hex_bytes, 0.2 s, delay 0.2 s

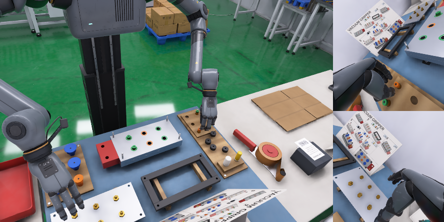R -224 628 312, 1 100 0, 67 0 -75, 96, tips 17 -13 122, 29 106 123, 6 107 125, -18 107 121. L 238 752 730, 0 100 0, -9 0 100, 21, tips 16 -28 124, 25 -66 125, 6 -66 125, -13 -41 66. Base. Camera 821, 6 68 73, 100 -9 0

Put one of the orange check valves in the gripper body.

8008008008008008000008008008008008008008008008008008008008348068A7800800800C69800800800800800800800800800800800800800800800
